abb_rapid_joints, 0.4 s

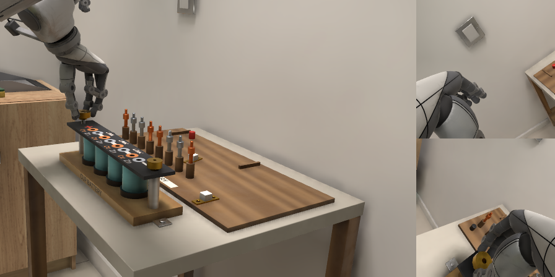R joints 114 44 -88 120 -105 64 -96, 470 40 108, 0 0 -100, 91 41 0, 23, tips 16 32 134, 26 72 135, 7 72 135, -11 47 61. L joints 78 90 -36 125 91 -92 57, 540 342 305, 0 0 -100, -100 0 0, 104, tips 9 10 133, 25 -112 135, 6 -113 135, -11 -113 131. Torso joints 587. Base. Camera 111 -868 343, 58 76 -28, 81 -59 7
T_ROB_R: MoveAbsJ [114.0,44.4,-88.2,119.9,-104.9,63.8,-96.3], vmax, fine, tool0;
T_ROB_R: g_MoveTo 23.4;
T_ROB_R: Set_thumb [15.5,32.3,134.4];
T_ROB_R: Set_index [25.6,71.6,134.8];
T_ROB_R: Set_middle [7.0,72.3,135.4];
T_ROB_R: Set_ring [-10.8,46.5,60.6];
T_ROB_L: MoveAbsJ [77.5,90.1,-35.7,125.4,91.4,-91.6,56.7], vmax, fine, tool0;
T_ROB_L: g_MoveTo 103.7;
T_ROB_L: Set_thumb [8.8,10.0,133.1];
T_ROB_L: Set_index [24.9,-112.4,134.9];
T_ROB_L: Set_middle [6.5,-112.6,135.3];
T_ROB_L: Set_ring [-11.3,-113.2,131.3];
Set_torso [587.2];
Set_base [0.0,0.0,0.0];

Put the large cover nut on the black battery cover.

T_ROB_R: MoveAbsJ [114.1,42.8,-88.8,119.5,-105.7,66.3,-91.5], vmax, fine, tool0;
T_ROB_R: g_MoveTo 8.3;
T_ROB_R: Set_thumb [14.5,48.8,129.3];
T_ROB_R: Set_index [24.6,64.6,132.9];
T_ROB_R: Set_middle [6.4,63.0,131.9];
T_ROB_R: Set_ring [-10.8,46.6,60.6];
T_ROB_L: MoveAbsJ [77.5,90.1,-35.7,125.3,91.4,-91.6,56.6], vmax, fine, tool0;
